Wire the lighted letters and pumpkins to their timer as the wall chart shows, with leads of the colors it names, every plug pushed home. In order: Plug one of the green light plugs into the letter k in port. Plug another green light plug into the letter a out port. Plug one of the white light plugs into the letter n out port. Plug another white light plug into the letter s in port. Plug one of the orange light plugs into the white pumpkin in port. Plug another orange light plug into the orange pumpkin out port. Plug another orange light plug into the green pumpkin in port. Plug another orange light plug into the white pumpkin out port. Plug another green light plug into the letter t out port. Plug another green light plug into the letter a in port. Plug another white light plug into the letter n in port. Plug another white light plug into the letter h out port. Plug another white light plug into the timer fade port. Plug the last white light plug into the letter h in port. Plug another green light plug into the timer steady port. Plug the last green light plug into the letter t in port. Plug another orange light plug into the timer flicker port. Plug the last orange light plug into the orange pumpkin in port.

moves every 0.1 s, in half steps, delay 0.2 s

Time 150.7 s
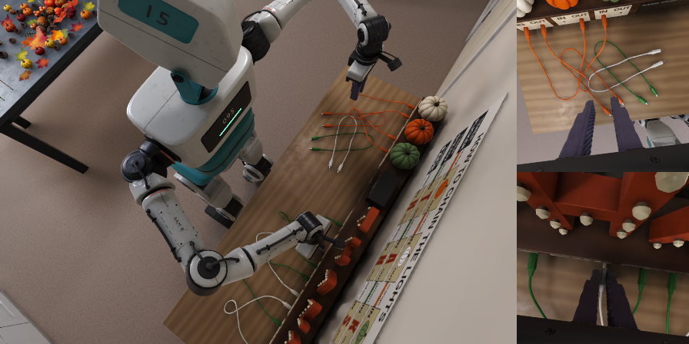C570 R525772271520597485443500418012e451675250 L558724394505600496443500418026e529669466

hold
R518494490500500500500
R526492483503500501500
R526492483499500496500e508496506
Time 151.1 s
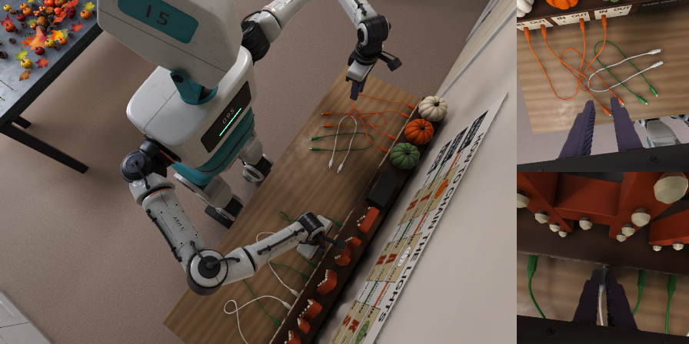C570 R526772271519597486443499418012e451675251 L557724394505600496443500418026e529669466

R519494487495500491500e503492501
R517496488492500488500e497490499
R517498488491500486500
R517498488491500486500
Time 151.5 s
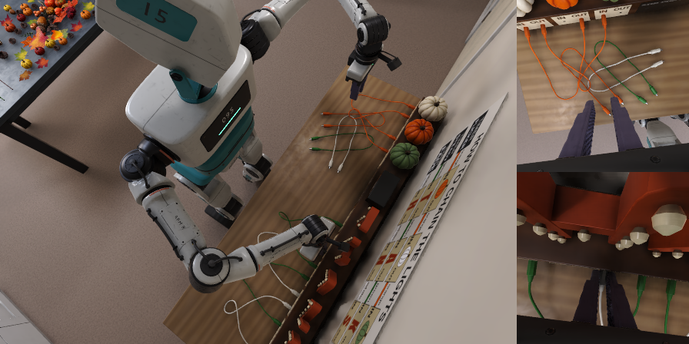C570 R527772270519597486443499418012e452674251 L557724394505600496443500418026e529668466

R516500490494500487500
R507498496499500496500
R498498501504500505500
R497498503504500505500
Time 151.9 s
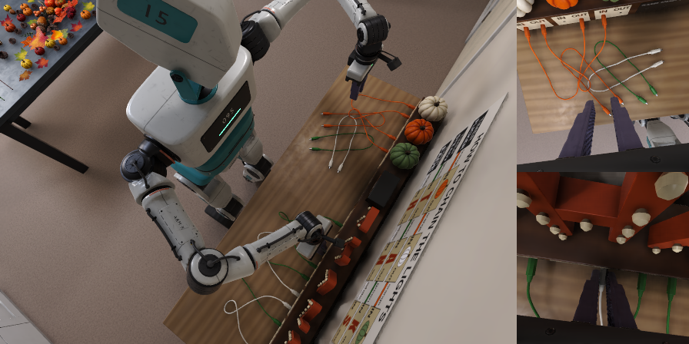C570 R527772270523596483443499418012e451674251 L557724394505600496443500418026e529669466

hold
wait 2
R497498503500500500514
hold
hold
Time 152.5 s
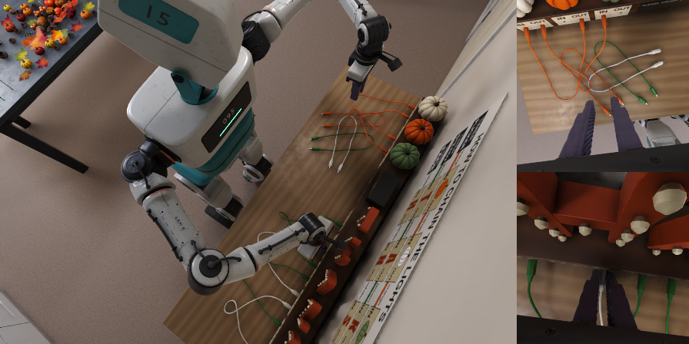C570 R527772270521597485443500418012e451674251 L558724394505600496443500418026e530669466

hold
hold
hold
hold
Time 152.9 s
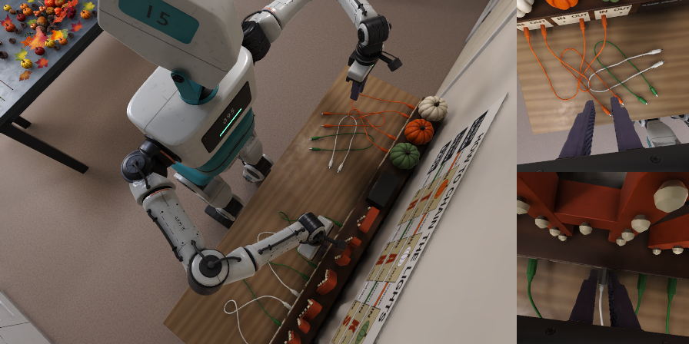C570 R526772271521597485443500418026e451674251 L558724394505600496443500418026e529669466

hold
hold
R496486501 L499508492499508498500
R491468503 L497518480499518498500
R474448498503500501500 L494532464497532497500
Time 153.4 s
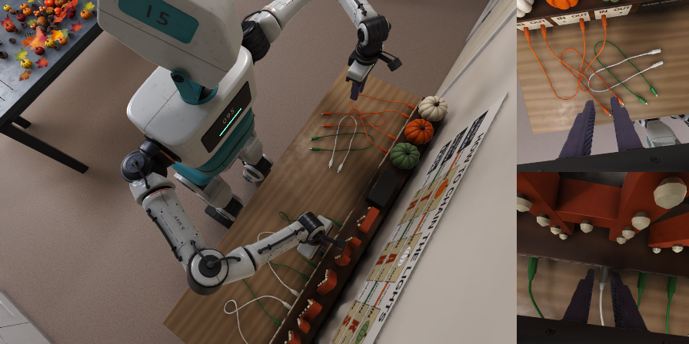C570 R526771271521597485443500418026e451673250 L558724393505600496441500419026e530669466

R454434490503500503500e456452477 L492546450494546496500
R431436477504500505500 L490554438494556494500
R412444464504500507500 L491556436494560494500
R402448455504500507500 L488558434492562496500
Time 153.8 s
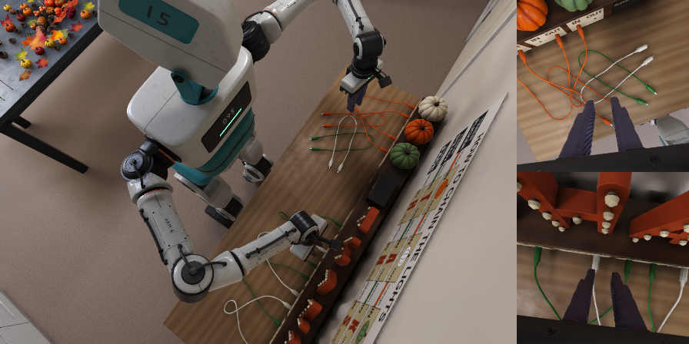C570 R519759269520597486443500418026e445667247 L556732385506600492422500437026e532669463

R400448454505500509500 L490558434491562497500e527498461
R401448455505500509500 L490558434491560497500
R401448455505500509500 L490560434491560497500
R401448455505500509500 L490560434489562499500
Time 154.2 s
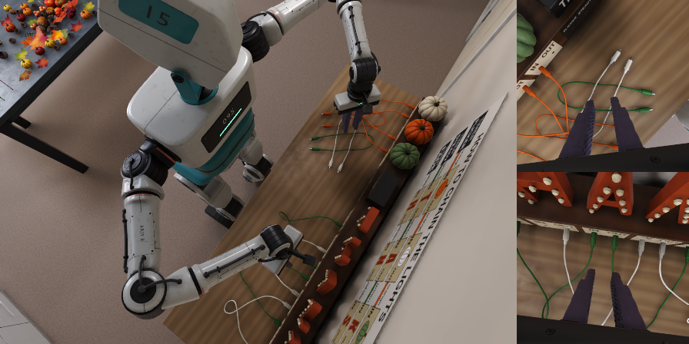C570 R497747260516598490443500418026e423661239 L554745370503599485402500480026e538668455

R401448455505500509500e392500500 L490558434490560501500
R401448455505500509500 L492556437492556501500
R401448455503500509500 L493550443492552501500
R406450458503500509500 L494536458492538501500
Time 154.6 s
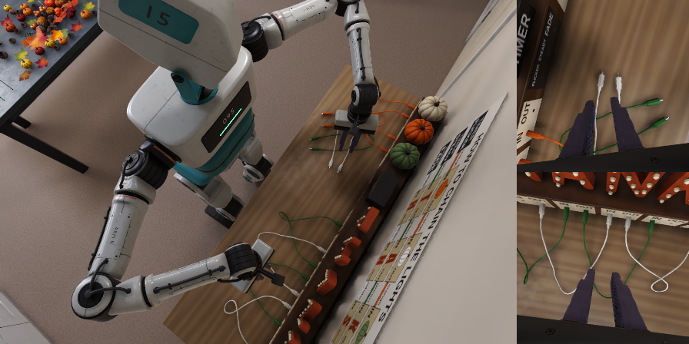C570 R476736251511599493443501418026e398661238 L551758356494598479403499525026e545671443

R415456461505500509500 L498522475496524499500e508506474
R435468471 L498508488
R460480482502500506500 L501502496
R482490491
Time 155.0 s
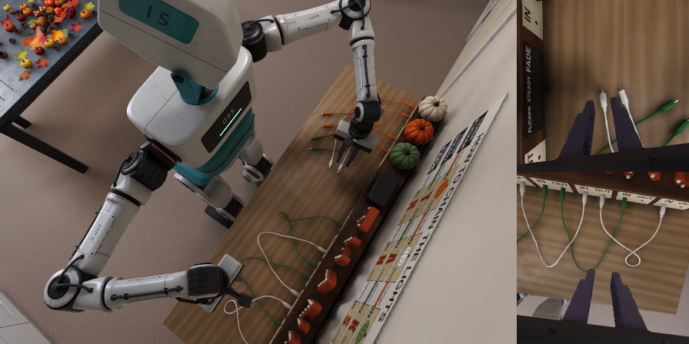C570 R457725243507600497443501418026e379666241 L550765348488597478413500549026e548675433

hold
hold
hold
L500510500500502500500
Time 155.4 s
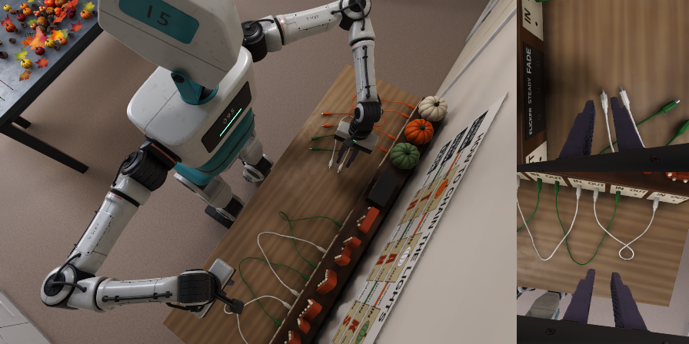C570 R453724241505600497443501418026e375668242 L550765348488597478413500549026e549675433

L498526501
L498542501499502503500
L498550501
L499544498
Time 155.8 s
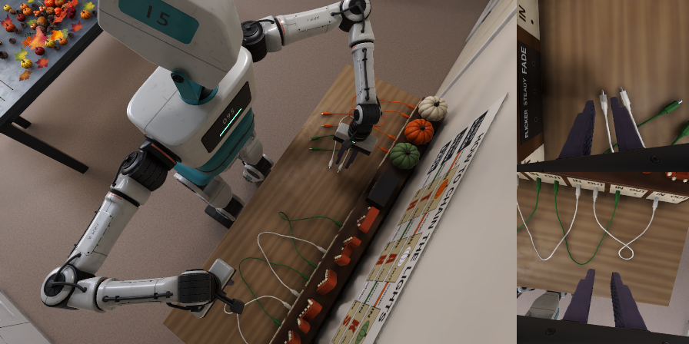C570 R453724241505600497443500418026e375668242 L550771348487597478413500550026e549677432

L500530500
R498500501 L500514500
hold
L500500500
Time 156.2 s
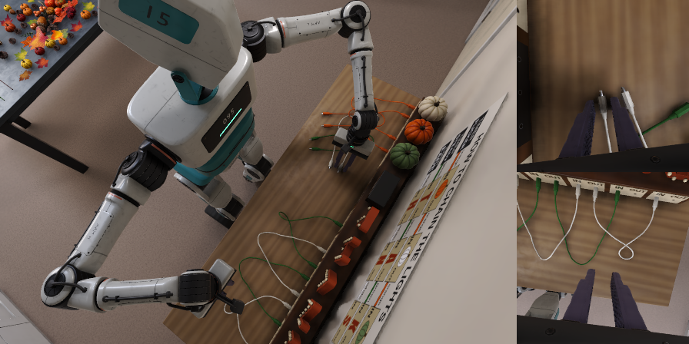C570 R453724241505600497443500418026e375668242 L549778348486596477413500550026e549680430

hold
L500500500500500500474
hold
hold
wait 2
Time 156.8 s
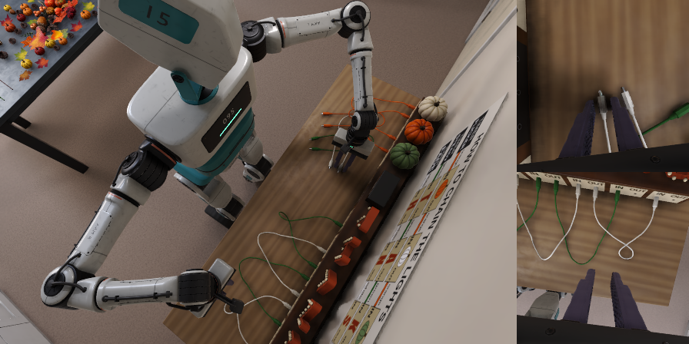C570 R453724241505600497443500418026e375668242 L549778348486596477413500550012e549680430

hold
hold
hold
L500480500
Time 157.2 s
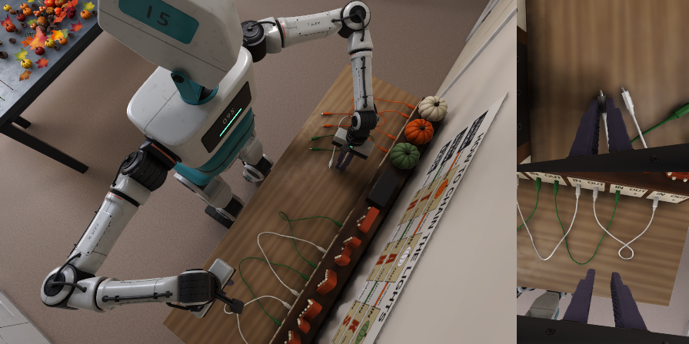C570 R453724241505600497443500418026e375668242 L549778348486596477413500550011e549680430

L499460498500496500500e500476506
L497438491500478500500
L494426481500458500500
L491436473503442501500
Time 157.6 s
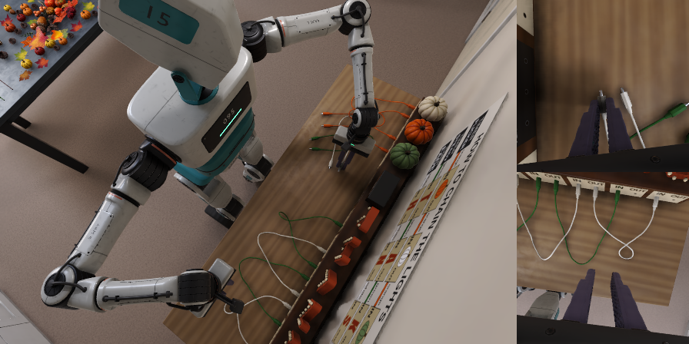C570 R453724241505600497443500418026e375668242 L549770347488596476410500544011e549676432

L492456469501430502500
L490476465500424500500
L488488466500424500500e508482461
L488496466500424500500e509484446
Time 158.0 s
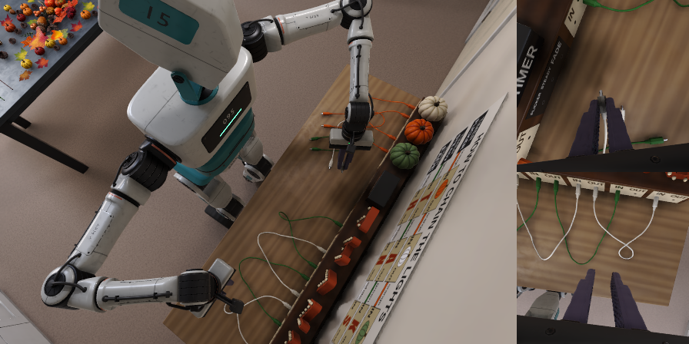C570 R453724241505600497443500418026e375668242 L547759340501597474400500495011e549671430

L488502466499424503500
L488506466499424503500
L491514467500426500500
L509536463500440500500
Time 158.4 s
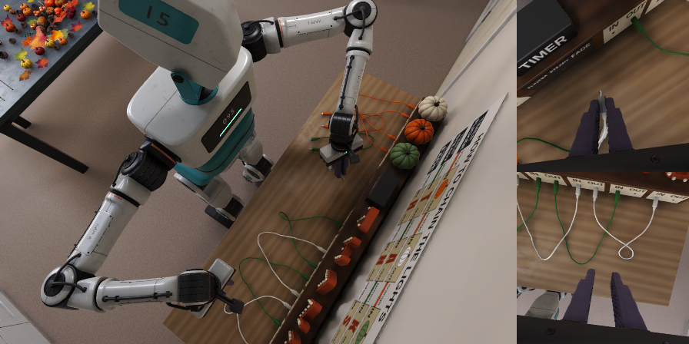C570 R453724241505600497443500418026e375668242 L545759333515597479419499442011e551670417

L526556459498458501500e498530433
L532554468498478501500
L525538481
R500500500 L514518491
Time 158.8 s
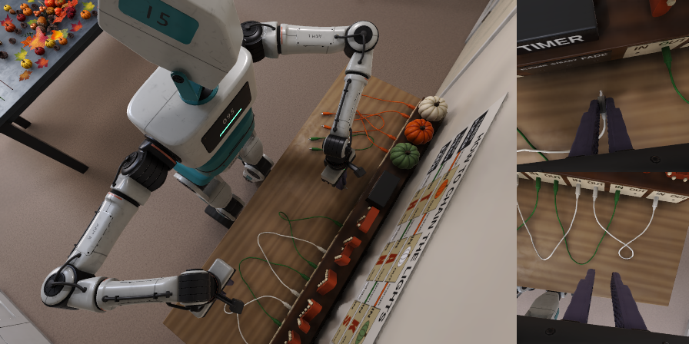C570 R453724241505600497443500418026e375668242 L548769325521597485443500418011e551675403

hold
L500500500
hold
L502500499
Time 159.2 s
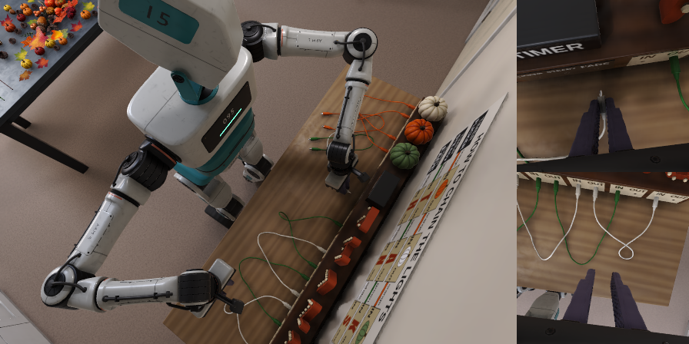C570 R453724241505600497443500418026e375668242 L550771324521596484443499418011e551677402

L514502491
L524502483501498497500
L532502481
L532500481
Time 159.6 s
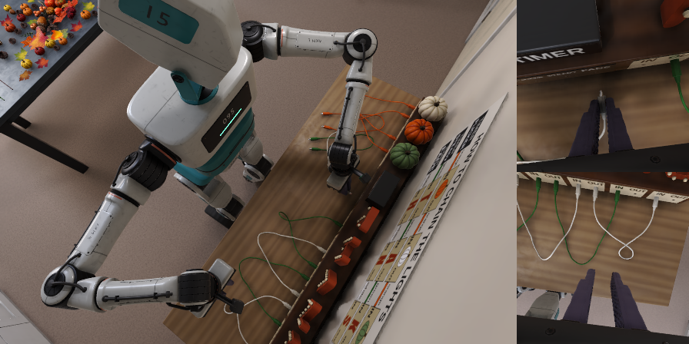C570 R453724241505600497443500418026e375668242 L552772323521596485443499418011e551677402

L526500483
L520500485
L514500491
hold
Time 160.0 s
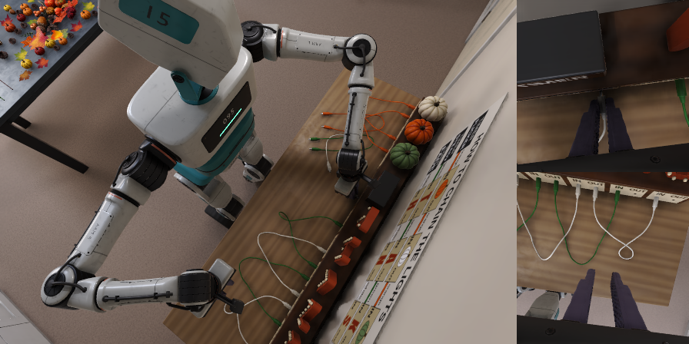C570 R453724241505600497443500418026e375668242 L558772319522597486443500418011e550679398

hold
hold
L516496490500500500500
L524494483501500504500
L524494483497500499500
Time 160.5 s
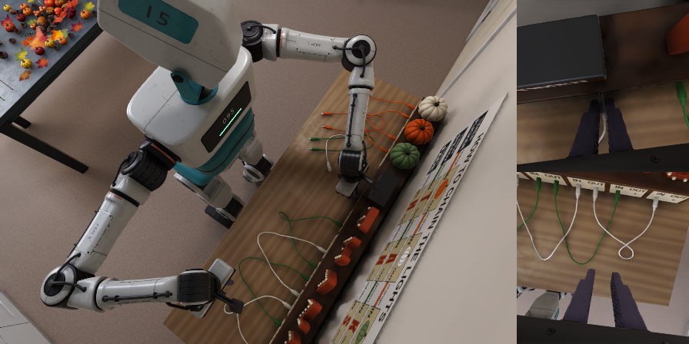C570 R453724241505600497443500418026e375668242 L558772318521597486443500418011e550679397

L519496487493500492500
L518498490492500488500
L518500490492500488500e501492502
L518500490491500486500
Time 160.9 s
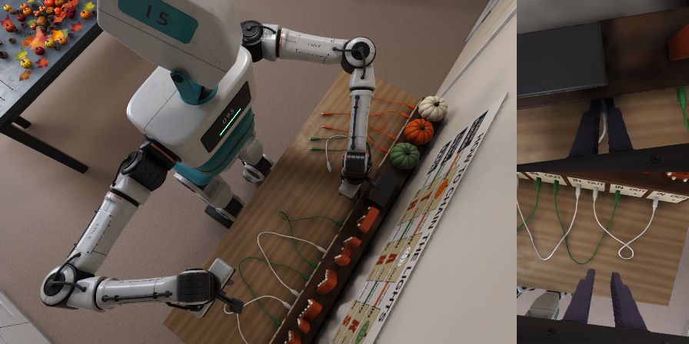C570 R453724241505600497443500418026e375668242 L560772318520597486443500418011e550679397

L516502490492500488500
L508500497497500499500
L499498503502500506500
L497498503504500505500
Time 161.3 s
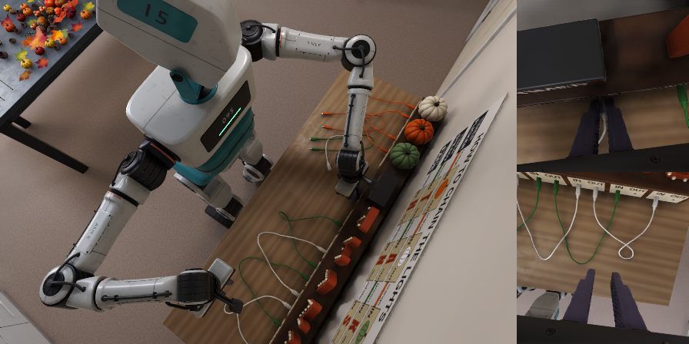C570 R453724241505600497443500418026e375668242 L560772318525595483443501418011e550678397

L497500503
hold
hold
L497500503501500502514
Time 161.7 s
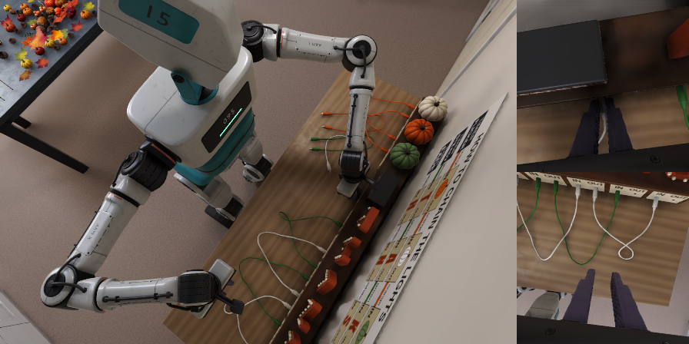C570 R453724241505600497443500418026e375668242 L560772318522596485443500418011e550678397

hold
hold
hold
hold
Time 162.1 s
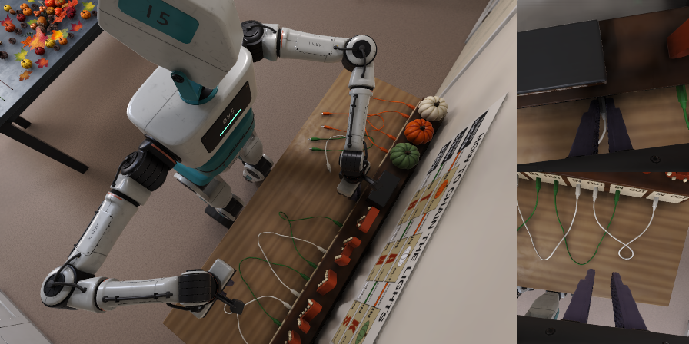C570 R453724241505600497443500418026e375668242 L560772318522596485443500418011e550678397

hold
hold
hold
L496486501
L491468505
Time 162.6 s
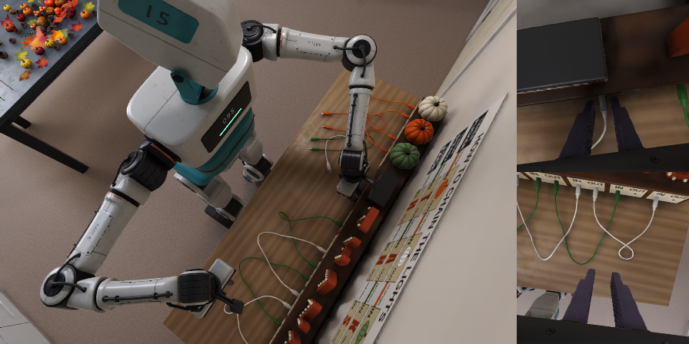C570 R453724241505600497443500418026e375668242 L559772318522596485443500418025e550678397

L483450518500508500500
L472442535500520500500
L463454553500538500500e503464573
L455476566500552500500e500476582
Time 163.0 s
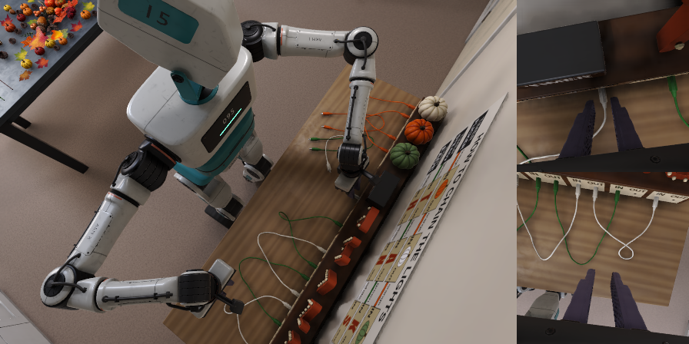C570 R453724241505600497443501418026e375668242 L555762322521596483437500422025e551673404

L450494576503560501500e496488594
L450502576503562501500
L452518571503558501500
L458528563501550502500
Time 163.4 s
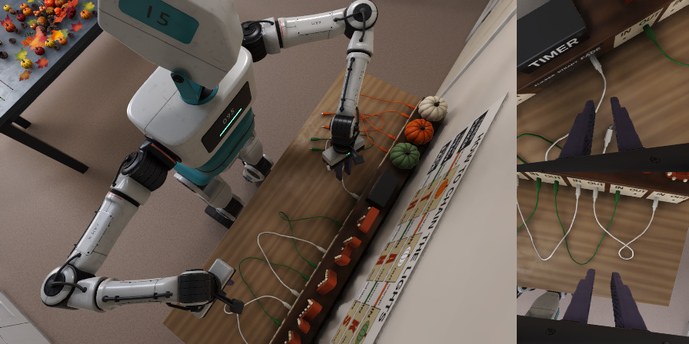C570 R453724241505600497443501418026e375668242 L547759336514596477413500451025e551669419

L469530546501536502500
L484524527500522500500
L494514513
hold
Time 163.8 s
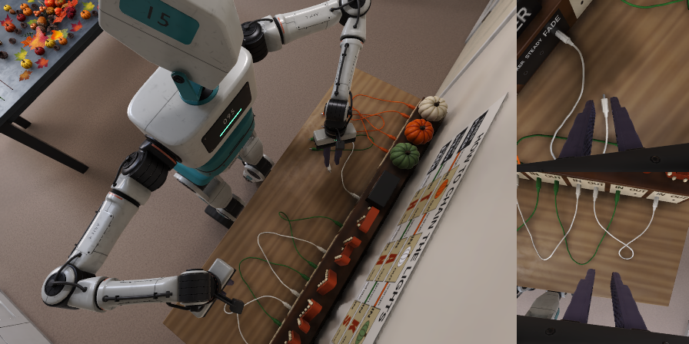C570 R453724241505600497443500418026e375668242 L539764348505596474402500482025e548672434

L500500500503500501500
hold
hold
L500510500503498501500
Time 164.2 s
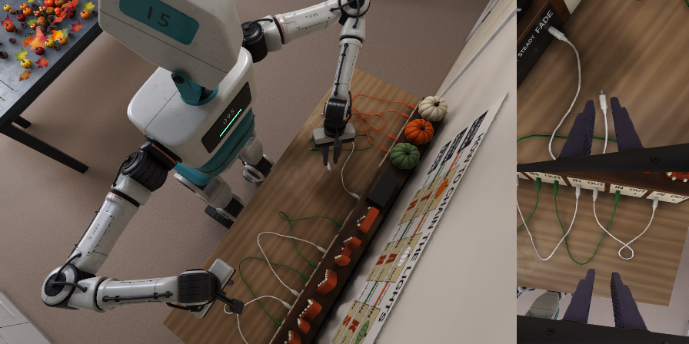C570 R453724241505600497443500418026e375668242 L538765349504597475401500484025e548673435

L500524500507498502500
L500540500511498501500e511504465
L503550501511498501500
L501544502
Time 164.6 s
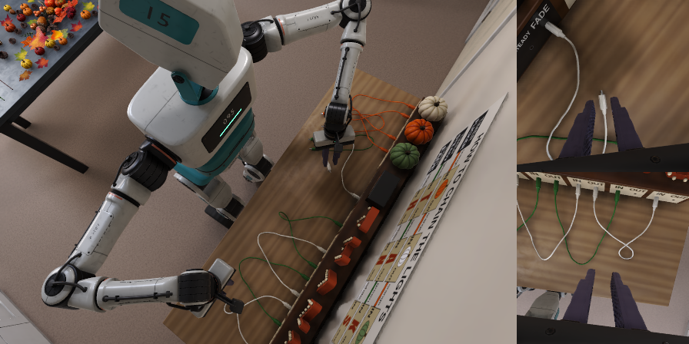C570 R453724241505600497443500418026e375668242 L538769349503598478401500483025e549674433

L499532503
L500516500500500500500
hold
hold
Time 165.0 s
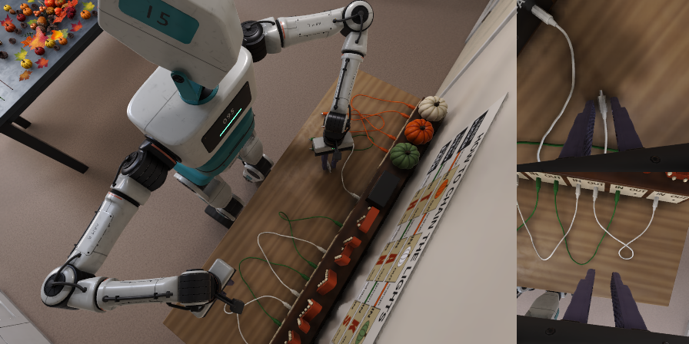C570 R453724241505600497443500418026e375668242 L538777349503598482402500482025e550677427

hold
L501500502500500500475
hold
hold
hold
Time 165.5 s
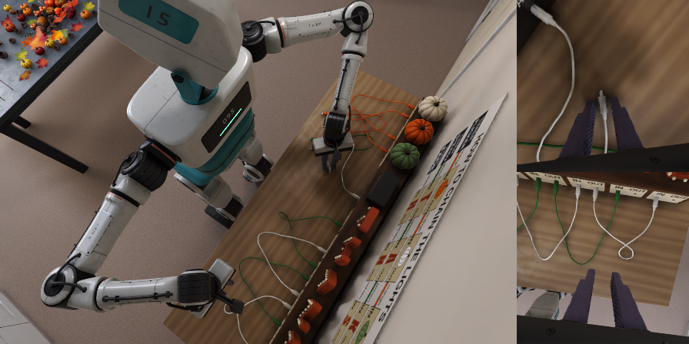C570 R453724241505600497443500418026e375668242 L539777349503598482402500482022e550677427

hold
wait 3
L499480498
L494458496500498500500
L477438480500488500500
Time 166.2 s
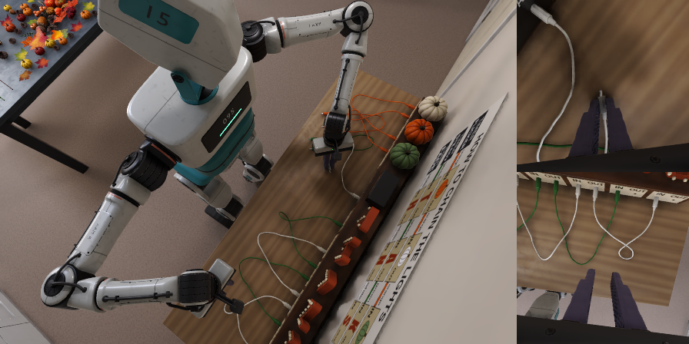C570 R453724241505600497443500418026e375668242 L539777349503598482402500482012e550677427

L457430460498478501500
L438438434497466499500e509468419
L429456414497458499500
L426476400496454499500
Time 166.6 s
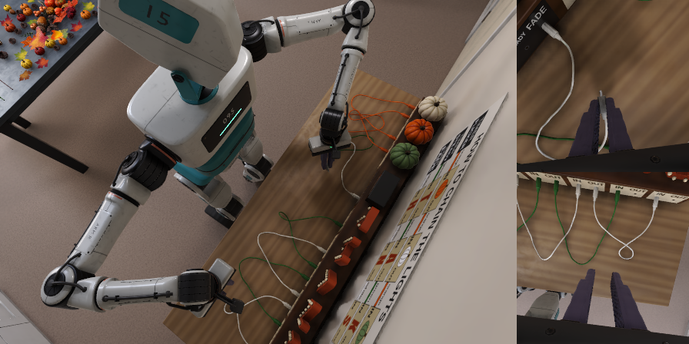C570 R453724241505600497443500418026e375668242 L532764343506598481405500470012e551670419

L429490395495452497500
L441500389495452497500e468510355
L460504383495454497500e455512365
L493512380495462497500e453522391
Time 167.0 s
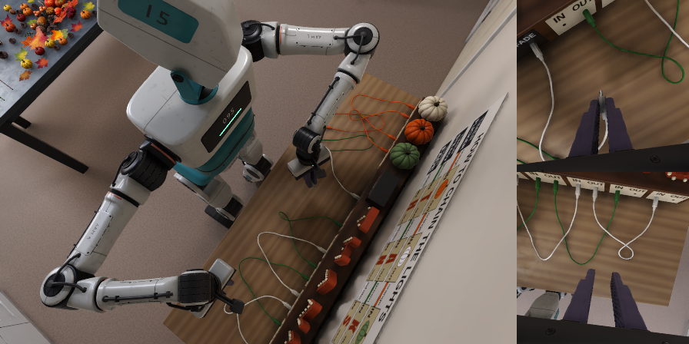C570 R453724241505600497443500418026e375668242 L516759321514597483421501439012e547671387

L526520384495470497500e458528419
L547536402496478499500e466534442
L555550425496488499500
L548548454497494497500
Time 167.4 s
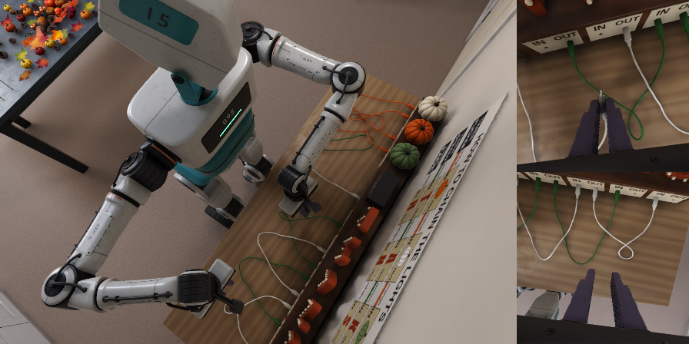C570 R453724241505600497443500418026e375668242 L515761298520597486438501421012e539675370

L534534476
L520520491
hold
hold
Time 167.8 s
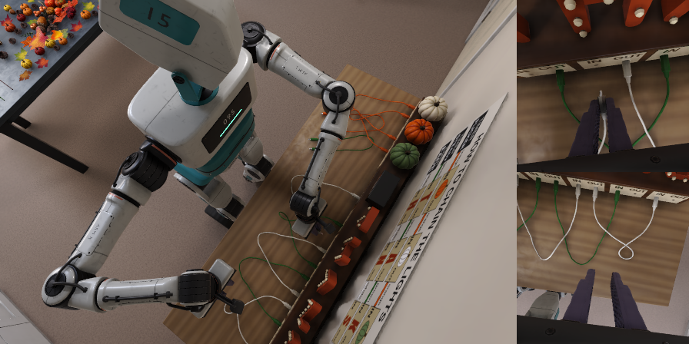C570 R453724241505600497443500418026e375668242 L523771287522597486444501417012e534682363

hold
L515500493
L528502484499502503500
L531502479
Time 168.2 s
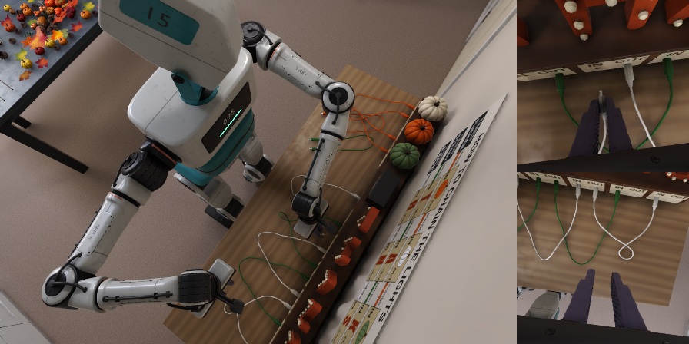C570 R453724241505600497443500418026e375668242 L525772286522596485443500418012e534683363

L529500480
L525500481
L521500487
L514498491
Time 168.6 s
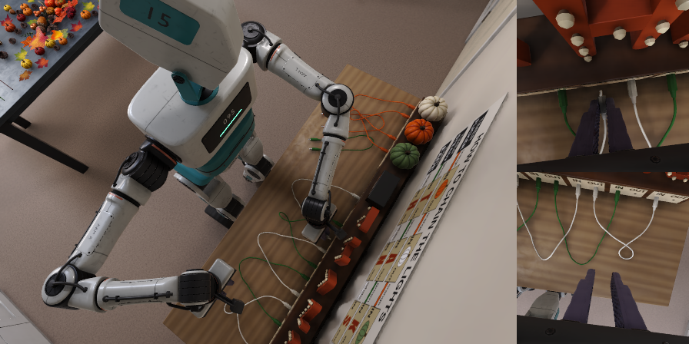C570 R453724241505600497443500418026e375668242 L531772282520597485443499418012e533685363

hold
L509500495
hold
L511500494
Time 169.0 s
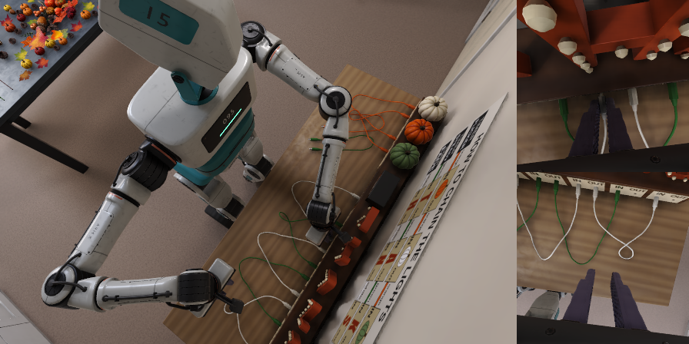C570 R453724241505600497443500418026e375668242 L533772281520597485443499418012e532685362

L517496488500500500500
L524494483501500502500
L526496483497500497500
L519496487493500492500e502492499
L519498487492500488500e503488501
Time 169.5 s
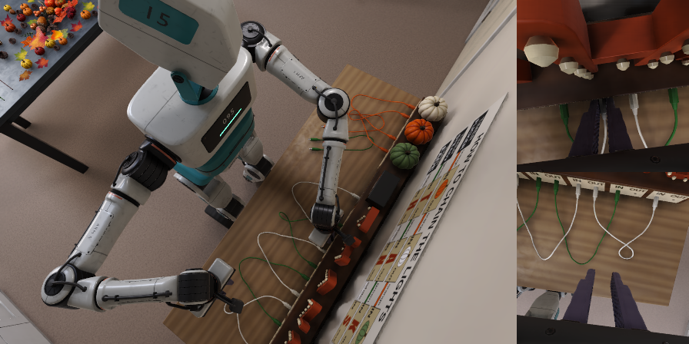C570 R453724241505600497443500418026e375668242 L534772280517598488443500418012e531686360

L519500487489500487500
L519500487489500487500
L517502488490500491500
L509500495497500499500
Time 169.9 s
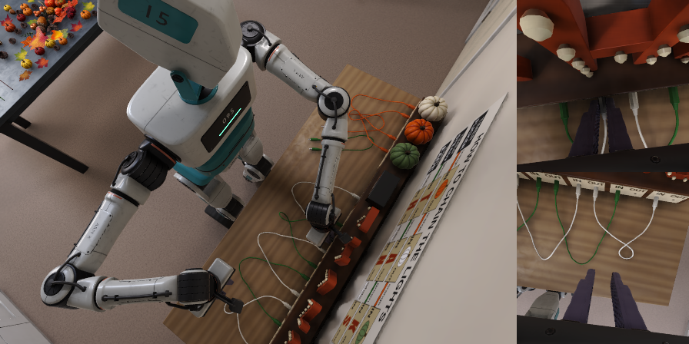C570 R453723241505600497443500418026e375668242 L534772280523596484443500418012e531685361

L501498502502500506500
L499498503
L499500503500500500500
hold
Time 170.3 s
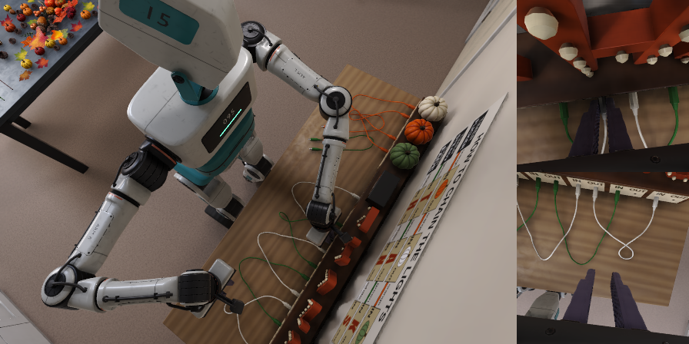C570 R453724241505600497443500418026e375668242 L534772280521596484443499418012e532685362

hold
L499500503503500501514
hold
hold
L498500501
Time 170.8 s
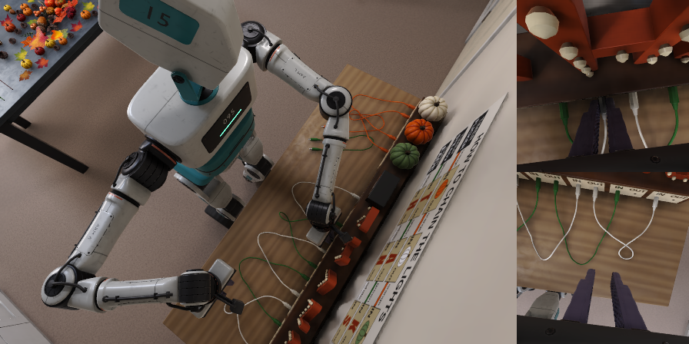C570 R453724241505600497443500418026e375668242 L534772280521597485443500418013e532685361

hold
hold
L496482501
L492464507500502500500
L489452523500514500500
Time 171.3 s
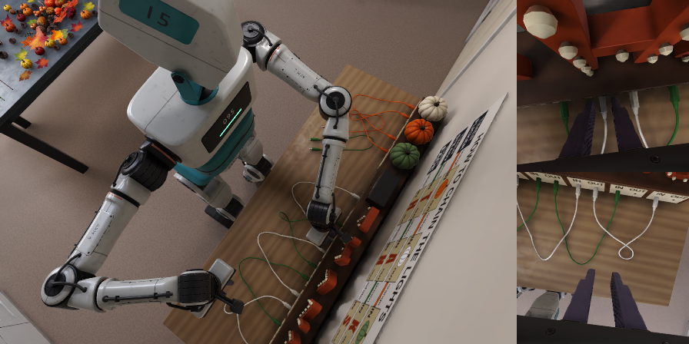C570 R453724241505600497443500418026e375668242 L533772281521597485443500418026e532684362

L488452540500528500500e537458547
L492462558500546500500e549464570
Re500502500 L495478571500562500500e551476588
L496490577501570502500e547488596
